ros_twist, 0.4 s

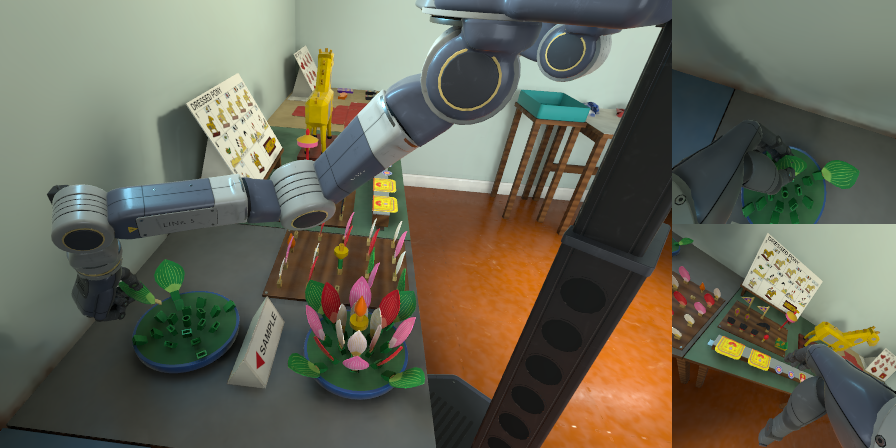R 362 -400 329, 0 0 -100, 91 42 0, 96, tips 15 -12 123, 21 106 124, 4 106 125, -13 107 122, -28 104 102. L 469 536 125, 28 -65 -71, -20 -76 62, 4, tips 15 -35 125, 24 -54 126, 6 -55 125, -10 -40 63, -21 -40 57. Base. Camera -132 666 604, 57 -63 -53, -72 -69 5

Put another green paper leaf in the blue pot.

right_twist: {linear: {x: 0.000, y: 0.002, z: 0.001}, angular: {x: 0.00, y: 0.00, z: 0.00}}
right_gripper: {position: 0.096}
right_thumb: {thumb_x: 0.000, thumb_y: 0.000, thumb_z: 0.000}
right_index: {index_x: 0.000, index_y: 0.000, index_z: 0.000}
right_middle: {middle_x: 0.000, middle_y: 0.000, middle_z: 0.000}
right_ring: {ring_x: 0.000, ring_y: 0.000, ring_z: 0.000}
right_little: {little_x: 0.000, little_y: 0.000, little_z: 0.000}
left_twist: {linear: {x: -0.025, y: 0.167, z: -0.059}, angular: {x: -0.27, y: 0.02, z: 0.18}}
left_gripper: {position: 0.000}
left_thumb: {thumb_x: 0.000, thumb_y: 0.000, thumb_z: 0.000}
left_index: {index_x: 0.000, index_y: 0.000, index_z: 0.000}
left_middle: {middle_x: 0.000, middle_y: 0.000, middle_z: 0.000}
left_ring: {ring_x: 0.000, ring_y: 0.000, ring_z: 0.000}
left_little: {little_x: 0.000, little_y: 0.000, little_z: 0.000}
cmd_vel: {linear: {x: 0.000, y: 0.000}, angular: {z: 0.000}}
